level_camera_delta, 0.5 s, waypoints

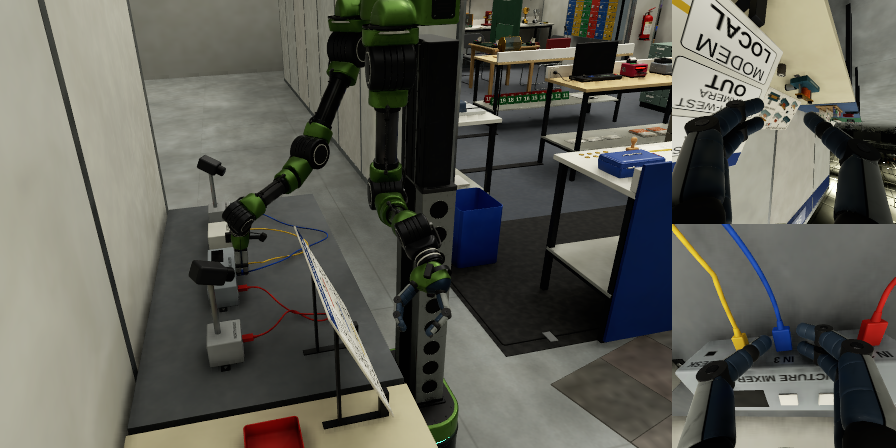R -339 839 1479, -6 100 5, 18 6 -98, 28, tips 0 -23 145, 12 22 146, -12 22 147. L 149 670 904, -36 58 -73, 90 0 -44, 44, tips 0 31 145, 12 -30 146, -12 -30 147. Base. Camera 899, -1 42 91, 100 3 0

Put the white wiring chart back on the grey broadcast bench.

R557439513492501539499t500500500i500500500m500500499 L500500500500500500501t500501500i500500500m500500500 B500500500
